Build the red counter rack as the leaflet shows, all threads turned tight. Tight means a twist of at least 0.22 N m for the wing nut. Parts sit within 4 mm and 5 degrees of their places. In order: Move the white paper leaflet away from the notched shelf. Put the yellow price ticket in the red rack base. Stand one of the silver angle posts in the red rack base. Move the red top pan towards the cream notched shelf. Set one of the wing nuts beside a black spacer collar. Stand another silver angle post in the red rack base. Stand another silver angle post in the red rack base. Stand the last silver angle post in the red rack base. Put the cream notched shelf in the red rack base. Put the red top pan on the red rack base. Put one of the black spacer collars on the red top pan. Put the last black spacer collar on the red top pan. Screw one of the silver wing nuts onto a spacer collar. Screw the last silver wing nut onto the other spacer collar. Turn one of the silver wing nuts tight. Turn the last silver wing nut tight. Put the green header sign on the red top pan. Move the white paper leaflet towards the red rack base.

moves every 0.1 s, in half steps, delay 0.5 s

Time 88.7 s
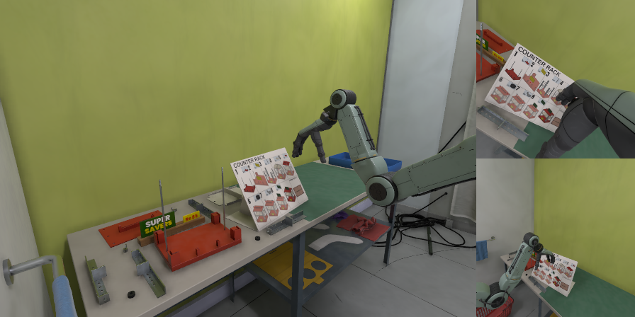C514 R571563501500600500436500577115t519487648i527625649m505626650r484626645e618575438

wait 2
Ri501500500m501500500r500488501
Ri502500500m502500500r500451492
Ri503500500m502500500r502430465
Rm502500500r503440438
Rr504472445
hold
Rr500500491
Rr500500497
R500498500
R500490500e500490500
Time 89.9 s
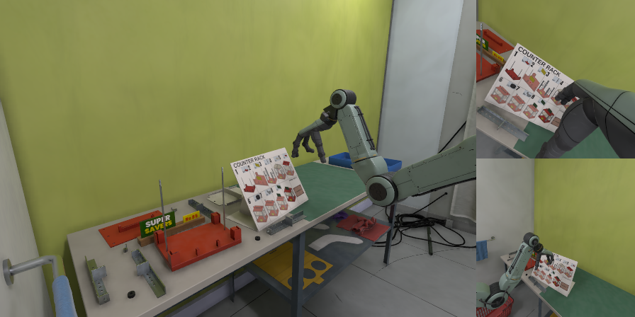C514 R571563501500600500436500577115t519487647i530625649m507626650r485554611e618575438

R500480500e500480500
R500472500e500472500
R500466500e500466500
R500458500e500460500
R500452500e500454503
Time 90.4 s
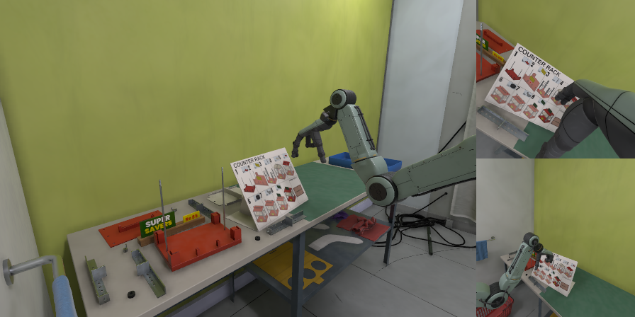C514 R571562501500600500436500577115t519487647i530625649m508626650r487548580e618575438

R500450500e498454504
R502456499e498458501
R500460500e500460500
R500460500e500460500
R500460500e500460500
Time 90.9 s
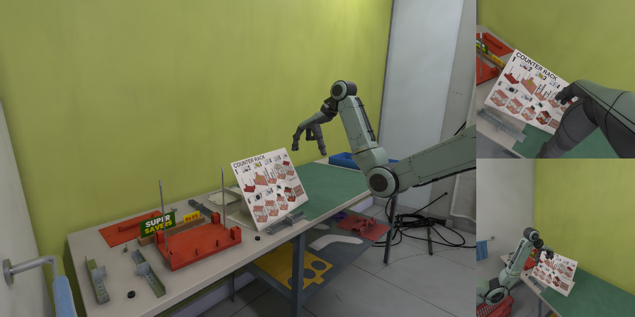C514 R571554501500600500436500577115t519487647i530625649m508626650r487548580e618567438

R500462500e502462499
R500460500e500460500
R499460498e500460500
R499458498e500460500
R500462500e500462500
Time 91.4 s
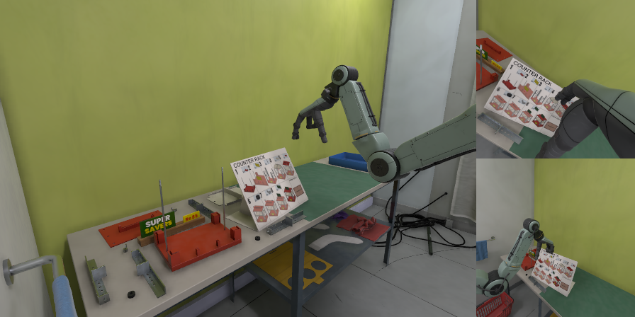C514 R571541501500600500436500577115t519487647i530625649m508626650r487548580e618555439

R500464500e500462500
R500464500e502462499
R500460500e502460499
R500458500e500458500
R500458500e500460500
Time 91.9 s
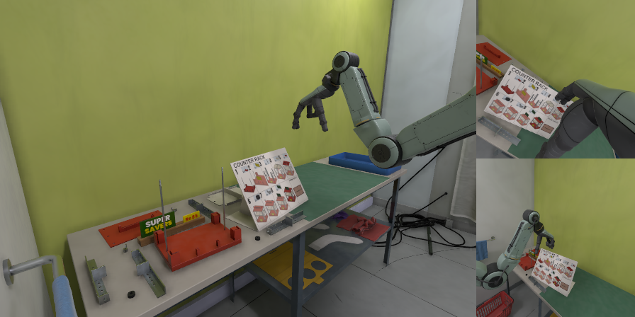C514 R571530501500600500436500577115t519487647i530625649m508626650r487548580e618543438

R500460500e500460500
R500458500e500460500
R500460500e500460500
R502460499e500460500
R502460499e500460500
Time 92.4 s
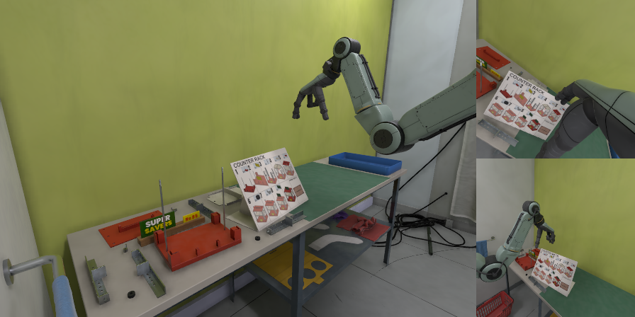C514 R571519501500600500436500577115t519487647i530625649m508626650r487548580e618532438

R500462500e500462500
R500462500e500462500
R500466500e500464497
R500474500e504470495
R500484500e502480496
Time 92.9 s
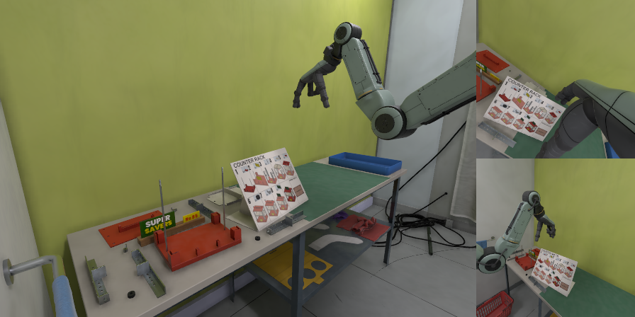C514 R571508501500600500436500577115t519487647i530625649m508626650r487548580e618521438

hold
R500498500
hold
hold
hold
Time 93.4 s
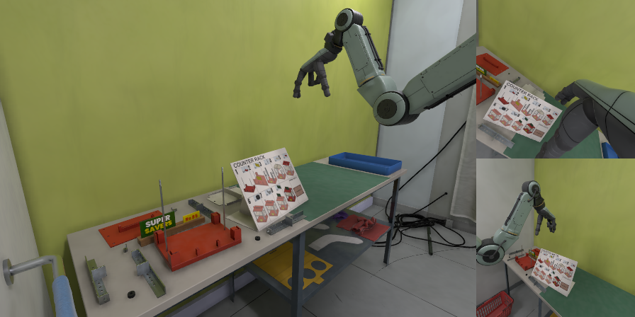C514 R571498501500600500436500577115t519487647i530625649m508626650r487548580e618511438

hold
B504500498
B513500495
B524500491
B534500487
B543499483
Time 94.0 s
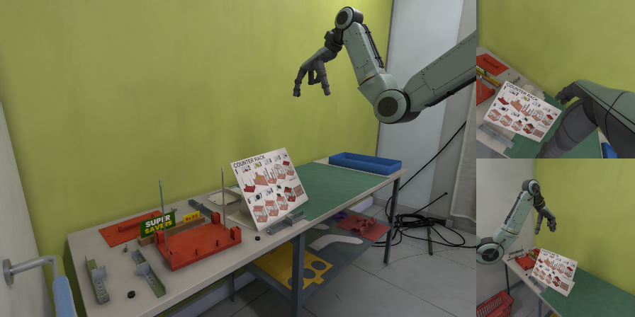C514 R571497501500600500436500577115t519487647i530625649m508626650r487548580e618510438

B550499480
B554499479
B556499479
B557499478
B556499479
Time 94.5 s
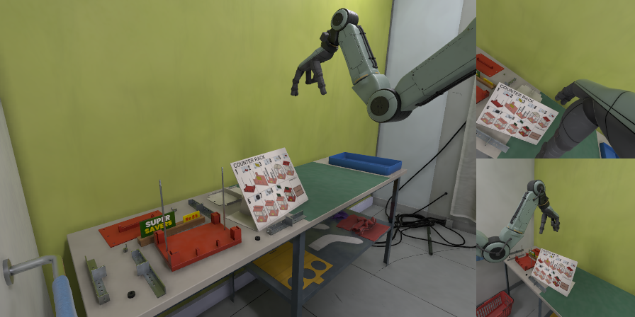C514 R569497510500600500438500579115t519487647i530625649m508626650r487548580e614510446

B551499480
B545499482
B538499486
B529499490
B518500494
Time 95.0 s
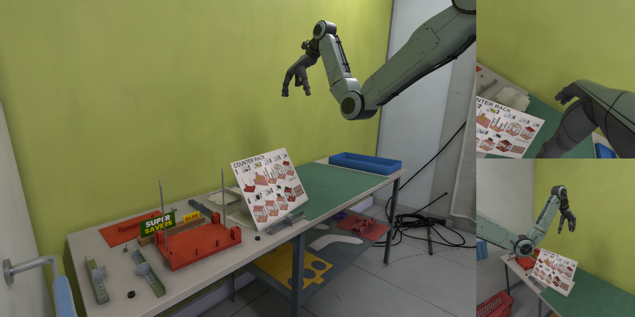C514 R564497542500600500445500583115t519487647i530625649m508626650r487548580e604510475

B508500498
B502500503
B502500510
B504500518
B506500526
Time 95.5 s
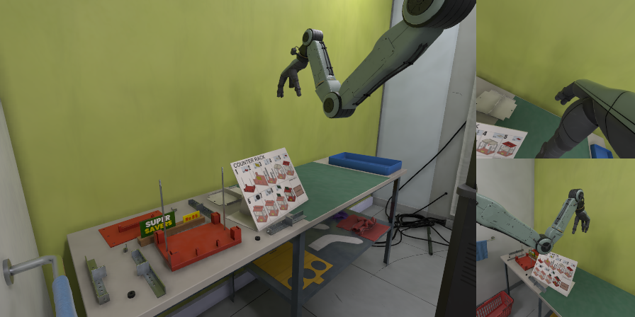C514 R562498568500600500450500587115t519487647i530625649m508626650r487548580e597510497

R493504504 B508500533
B511500539
R497498497 B512500545
B513500551
R499500498 B514501556
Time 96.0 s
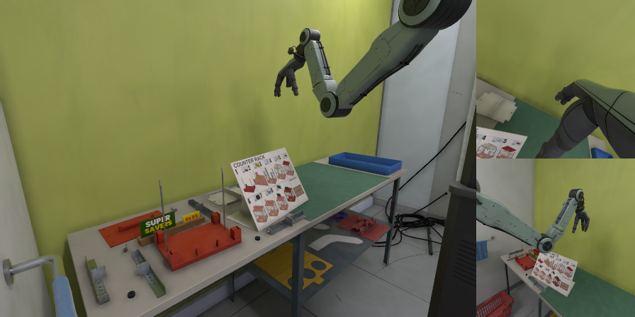C514 R557497567500600500448500585115t519487647i530625649m508626650r487548580e594510499

B515501560
B516501562
B516501564
B517501566
R501498497 B517501566
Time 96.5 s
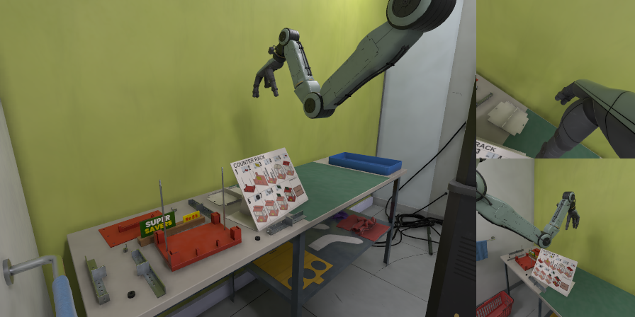C514 R528497559500600500435500576115t519487647i530625649m508626650r487548580e576510496

B517501566
B516501565
B516501562
B515501558
B514501554
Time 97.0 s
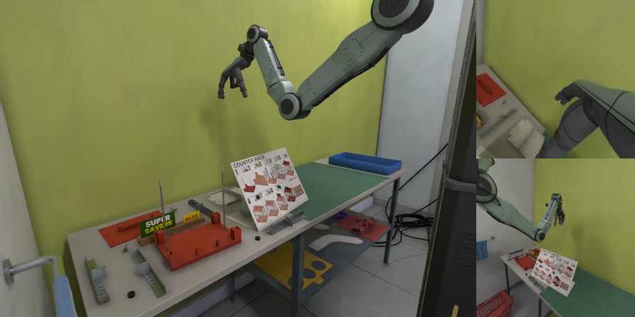C514 R489498536500600500419500558115t519487647i530625649m508626650r487548580e550510487

B513501549
B511501544
B509500538
R502500502 B508500531
B507500524
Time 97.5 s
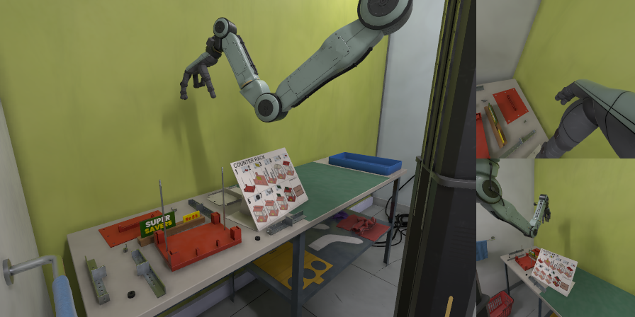C514 R456497504500600500407500537115t519487647i530625649m508626650r487548580e528510471

B505500517
R502500504 B502500509
hold
hold
hold
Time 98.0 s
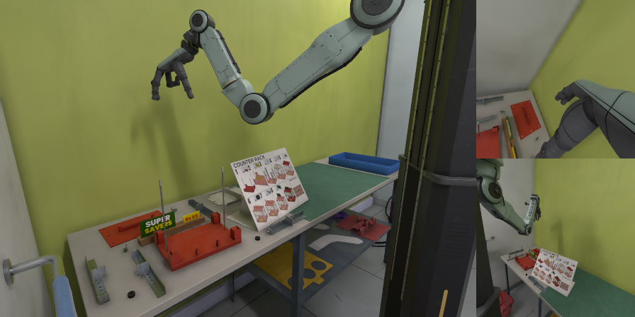C514 R439497479500600500402500521115t519487647i530625649m508626650r487548580e515510458

hold
R498500498
hold
hold
hold
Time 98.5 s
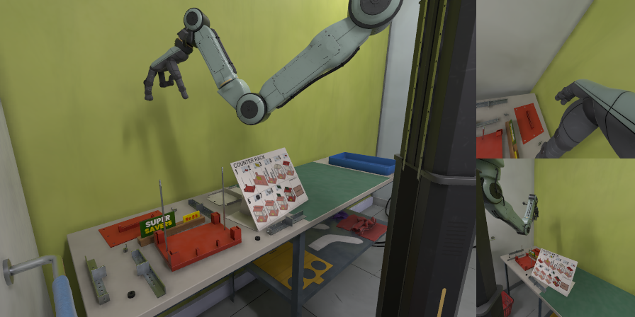C514 R437497474500600500402500518115t519487647i530625649m508626650r487548580e513510456

E493502
E470510
E438520
E409530
E395535
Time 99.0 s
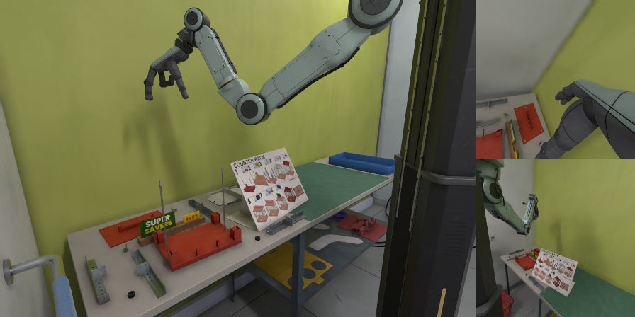C514 R436497474500600500402500518115t519487647i530625649m508626650r487548580e513510456

E401533
E427524
hold
hold
hold
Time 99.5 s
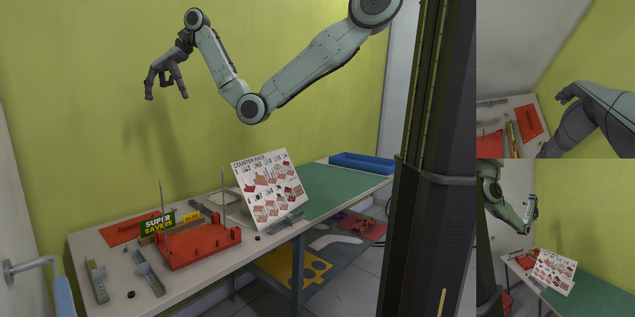C514 R437497474500600500402500518115t519487647i530625649m508626650r487548580e513510456

hold
hold
hold
hold
R517508516504500507500t500503501i500494501m500497500
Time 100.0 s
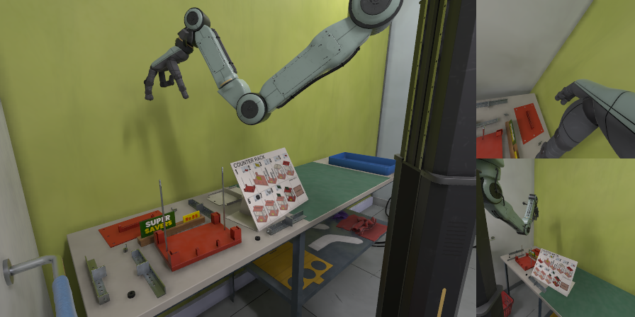C514 R437497474500600500402500518115t519487647i530625649m508626650r487548580e513510456

R536520532508502514500t500507501i500491501m500493500
R559530551513504520500t500510501i500489500m500490500
R576538563517504527500t500511500i500490500m500489500
R585542570518504526500t500510500i500490500m500489500
R588544570519506523500t500510500i500489500m500489500
R589548568518508517500t500510500i500489500m500489500
R589552568516510511500t500511500i500489500m500489500
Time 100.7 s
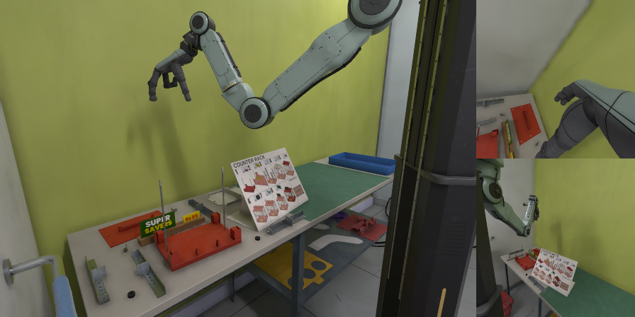C514 R440500478495600503402494519112t520490648i530619650m508623650r487548580e518515457

R587556569515514502500t500511500i500489500m500489500
R584558568514516492500t500510500i500489500m500489500
R579560567511516479500t500510500i500489500m500489500
R574564567506518468500t500509500i500495500m500489500
R571570567502520457500t500509500i500496500m500495500
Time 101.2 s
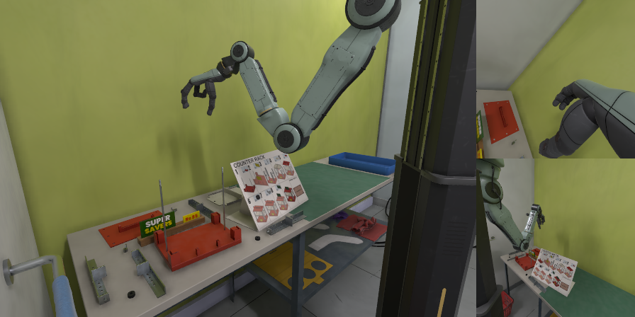C514 R462511497473594521407469520077t520507649i530602650m508605650r487548580e547536456

R569572563499522449500t500503500m500496500
R568574561497524441500t500503500
R568576557494526436500t500502499i500497499m500497499
R565576552495524438500t500501500i500499500m500499500
R565574545493520443500t500501500
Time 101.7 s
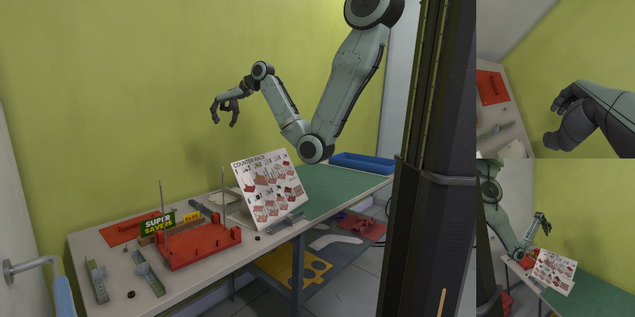C514 R486527517487593534408476530045t520522649i530586650m508588650r487548580e563543452

R558564533495514458500m500501500
R547554523497508476500
R536542513500504488500
R526528508
R511514503
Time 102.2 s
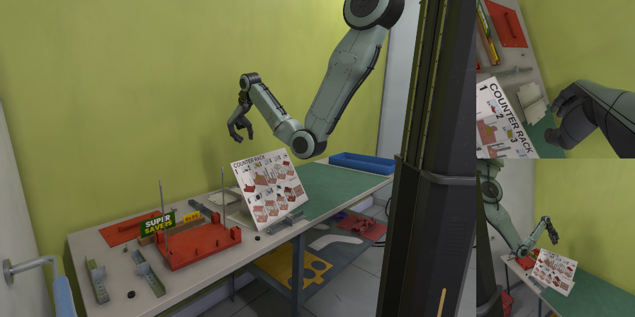C514 R508548533543586527417526550035t520528648i530583650m508583649r487548580e558540458

R503504501
hold
hold
R506516494t500502500i500498500m500499500
R512530488498500501500t500505500i500495500m500496500
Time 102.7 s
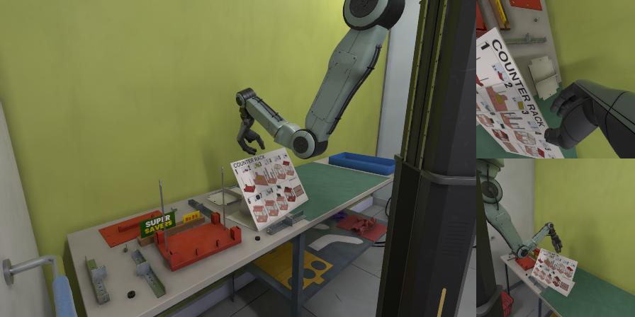C514 R521561539563575520429545554036t520528649i530583650m508584649r487548580e560540458

R515534486t500505500i500495500
R513530487t500505500i500494500m500496500
R509524492t500504500i500494500m500496500
R505514497t500504500i500494500m500496500
Rt500504500i500494500m500496500
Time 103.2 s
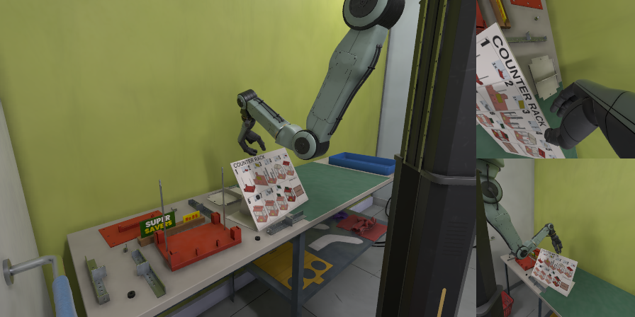C514 R522563538563575521429545554036t520528649i530583650m508584649r487548580e561541457

Rt500504500i500494500m500496500
Rt500504500i500494500m500496500
Rt499504500i500494499m500496500
Rt499504500i500494499m500496500
Rt500504500i500495500m500496500
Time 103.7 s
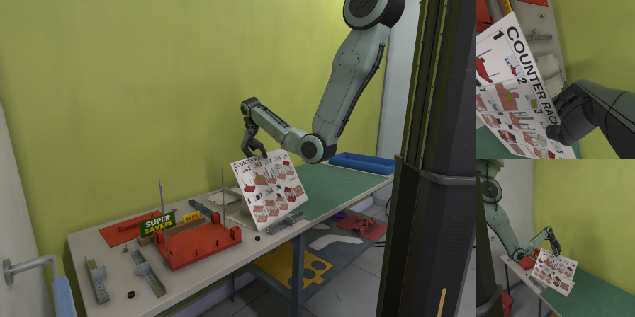C514 R525571536563575520429545554021t520536649i530574650m508577649r487548580e565543453

Rt500505500i500501500m500496500
Rt500505500i500501500m500496500
Rt500500499m500496501
Rt500499499m500496500
Rt500502500i500499500m501500500
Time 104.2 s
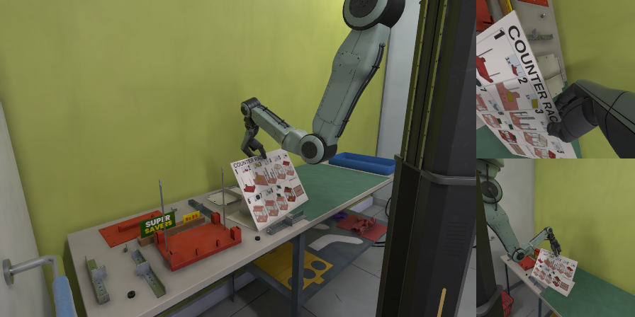C514 R525571536563575520429545554007t519542649i531565650m508571650r487548580e565543452

Rt501510498i499495498m500498498r500500499
Rt502517495i498492497m500495497r500500496
Rt502521492i498491496m499493496
Rt502519493r500500496
R501500497i498490496m499493496r500500497
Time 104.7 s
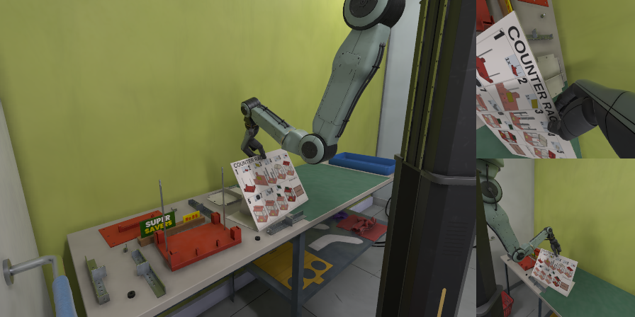C514 R525571536563575520429545554002t519544648i531566650m508565650r487548580e565543452

R512492488r500500497
R524486478502500499500r500500497
R530482472r500501497
R530480472
R528476476r500501497
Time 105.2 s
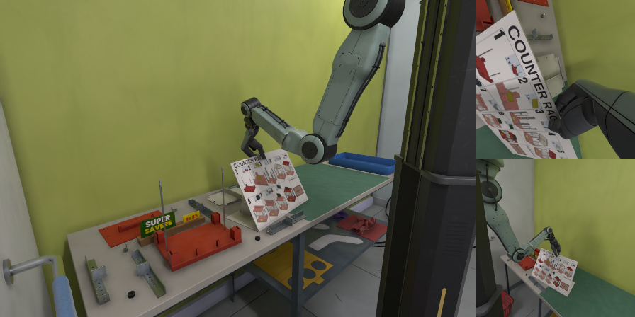C514 R525571536563575520429545554000t519548648i531564650m508564649r487548576e565544452

R523470481
R520450495
R523430511m500494497r499501498
R551434537499502498500
R585452558499504498500
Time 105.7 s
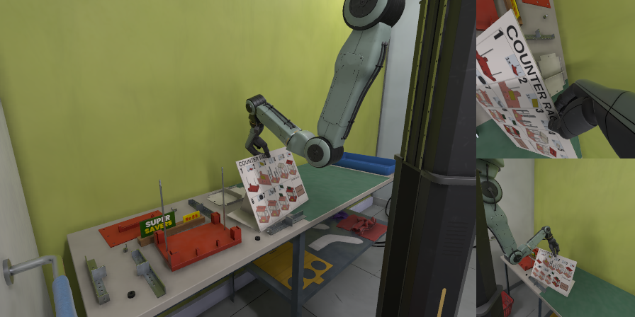C514 R531567530562575521429544555000t520548648i531565650m508564649r487549571e570546448

R605466567
R611476566
R611484563
R612490560
R613496558
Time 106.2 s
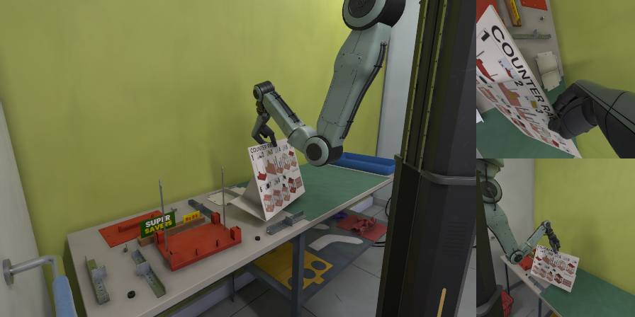C514 R540553531562575521429544555000t520547648i531564650m508564649r486551567e569545452

R613500558
R611508554
R603514549502498499500
R581528537
R554540523
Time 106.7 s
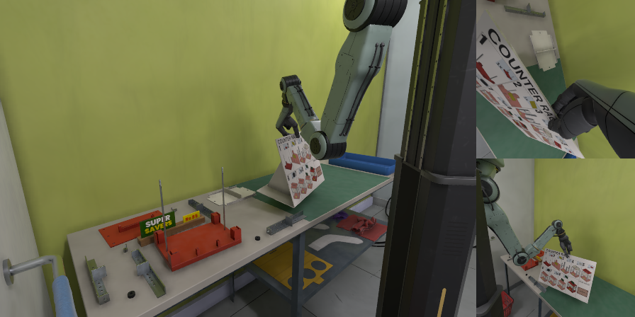C514 R570548549563575519429544555000t520547648i531565650m509564648r486551567e577543462

R522542510
R501536502
R496520498
hold
hold
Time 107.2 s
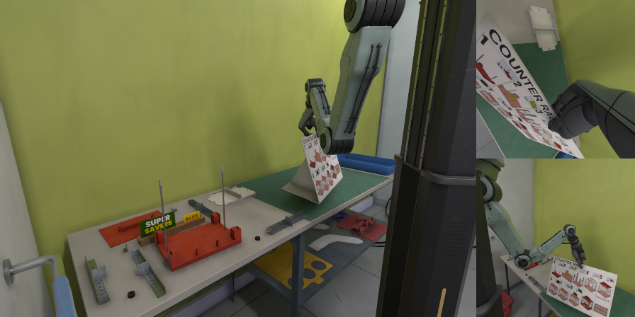C514 R599552563562575520429544555000t520547648i531565650m509564648r486551567e587541468

R497512499499498498500
R497524499
R497524499
R497520499
R495518503
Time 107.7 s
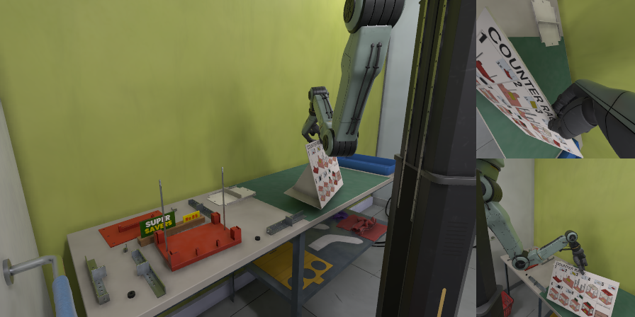C514 R602559565563575520429544555000t520547648i531565650m509564648r486551567e589542466

R489516509
R483512515
R478512518
R477514519
R477514519
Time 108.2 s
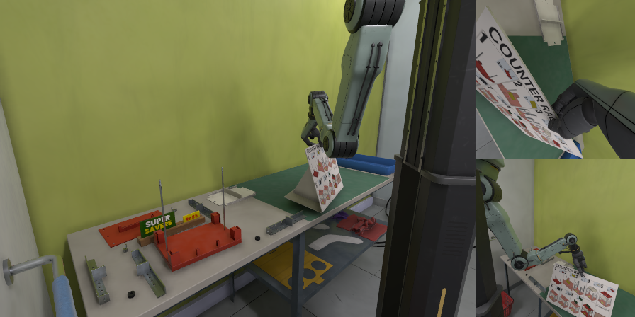C514 R602564565563575521429545554000t520547648i531565650m509564648r486551567e588543464

R480512517
R485510514
R489506509
R491504505
hold
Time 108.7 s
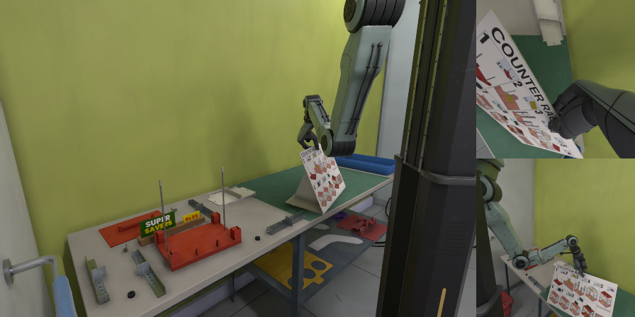C514 R597568569563575520429545554000t519547648i531564650m509565649r486551567e587542466

hold
hold
Rt501509497i499495498m499497499
Rt500501500i500501500m500499500
Rt500499500m500501500
